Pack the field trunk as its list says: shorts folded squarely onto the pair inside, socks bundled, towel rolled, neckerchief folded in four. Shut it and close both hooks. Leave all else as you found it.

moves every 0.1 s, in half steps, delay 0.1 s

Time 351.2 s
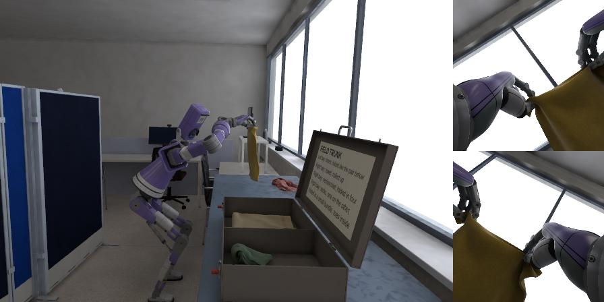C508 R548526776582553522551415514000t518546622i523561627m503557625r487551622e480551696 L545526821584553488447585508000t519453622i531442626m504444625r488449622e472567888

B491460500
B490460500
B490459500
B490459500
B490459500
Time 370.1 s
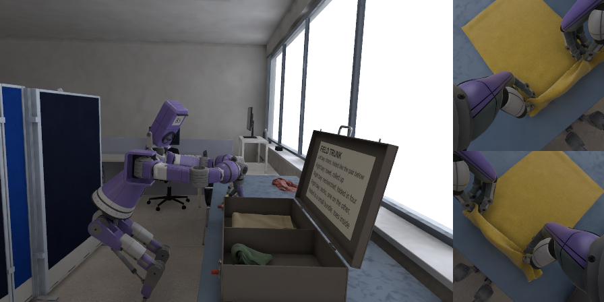C508 R507633661433574498573566519000t517544623i520560626m503555625r487551622e469582603 L506633705433574498426434516000t517454622i531444625m504444625r488449622e464594758

R512502501 L512502501
R512502501 L514502501502500500500
R512502499500502498500i500474489 L512502501t502472484i489519492
R510502499501502492500t502522489i500479492m502493497r500502500 L510500501501500492500t501480490i490515494m501507497r500498500
R508500501499500486500t499505497i501490496m502499499r500505500 L506500500499500484500t499497498i491507497m501502499r500495500
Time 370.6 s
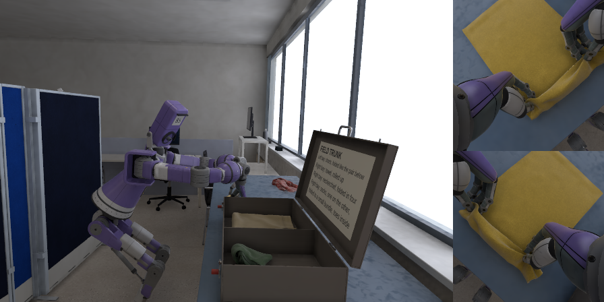C508 R510633661433575499573566519000t517544623i520560626m503555625r487551622e470582605 L509633705433574499427434516000t517454622i531444625m504444625r488449622e465593755

R504498502499500480500t498491501i501499498m501504500r500508500 L504498500499500480500t498511502i492498500m500496501r500492500
R504498500502500476500i499498499m500503501r500506500 L504498500502500478500m500498500r500494500
R504498500502500476500t496487501i499502499m500507500r500508500 L504498498502500476500t500515502i496496499m500494500r500492500
R504498500502500478500t497491501i499502500m500504500r500504500 L504500498500500476500i497498499m501497500r500497500
R504498502502500476500t499492501i500506500m500506500r500506500 L504498500500500476500t500508500i497493499m501492500r500494500e488498525
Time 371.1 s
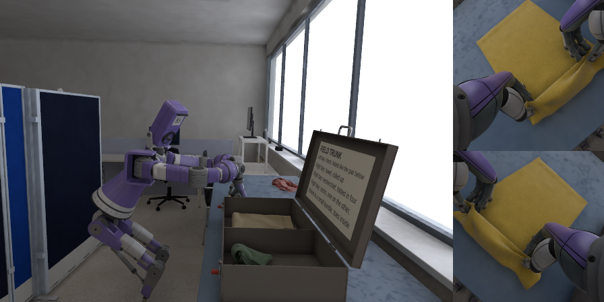C508 R512634661448585499584551519010t516535624i521559625m504559625r487559622e468582600 L512633705448585499416448515009t515465624i521441625m504441625r488441622e463594760

R506498502502500476500t500498500i500503500m500502500r500503500e491490479 L506498500500500478500t500501500r500497500
R506496500500500476500t501497500i500505500m500505500r500506500 L506496498500500476500t500503500i499492500m501491500r500494500
R504496500500500476500t501499500i500502500m500502500r500503500 L504498498502500476500i500494500m501493500r500495500
R504496500502500476500t501496500i500505500m500505500r500505500 L504496498502500476500t500505500i500493500m501492500r500494500
R504496500502500474500t500498500i500502500m500502500r500502500 L504496498500500474500i500495500m500494500
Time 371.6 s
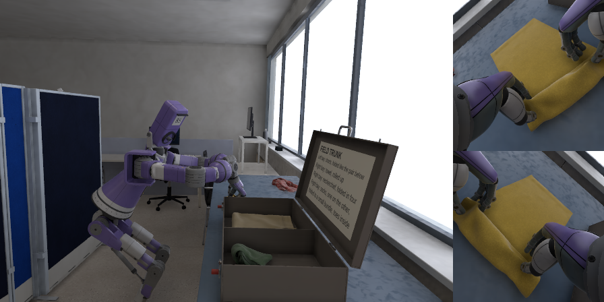C508 R515633662468595499593532519024t515527624i521566625m504566625r487567622e466580594 L514633704468595500406468515028t515473624i520430625m504430625r488433622e460594766

R504496502500500472500t500495500i500506500m500506500r500505500 L504496498500500472500t500505500i500495500m500493501r500496500
R502496502500500472500t500498500i500502500m500502500r500502500 L504496500500500472500t500505500i500495500m500494500r500495500
R502494502502500472500t500495500i500505500m500505500r500505500 L502494500500500472500
R502494500502500474500t500496500 L502494500502500474500i500499500m501497500
R502496500501500484500 L500496500501500484500i500501500m501500501
